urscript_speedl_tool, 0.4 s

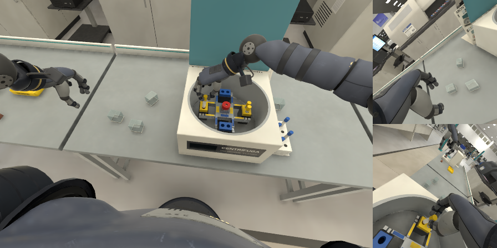R 74 455 402, -2 100 -1, -99 -2 12, 8, tips 15 36 124, 23 58 125, 6 59 125, -10 43 56, -22 42 51. L -342 388 341, 0 100 0, -6 0 -100, 44, tips 15 -17 124, 24 -76 126, 7 -76 125, -10 -40 66, -21 -39 59. Base. Camera 667, 0 85 53, 100 0 0

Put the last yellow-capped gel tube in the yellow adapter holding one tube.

speedl(in_tool([0.000, 0.001, 0.026, 0.00, 0.00, 0.00]), a=5) # right
rq_move(255) # right
set_thumb([0.000, 0.000, 0.000]) # right
set_index([0.000, 0.000, 0.000]) # right
set_middle([0.000, 0.000, 0.000]) # right
set_ring([0.000, 0.000, 0.000]) # right
set_little([0.000, 0.000, 0.000]) # right
speedl(in_tool([0.000, 0.000, 0.000, 0.00, 0.00, 0.00]), a=5) # left
rq_move(140) # left
set_thumb([0.000, 0.000, 0.000]) # left
set_index([0.000, 0.000, 0.000]) # left
set_middle([0.000, 0.000, 0.000]) # left
set_ring([0.000, 0.000, 0.000]) # left
set_little([0.000, 0.000, 0.000]) # left
set_base([0.000, 0.000, 0.000])
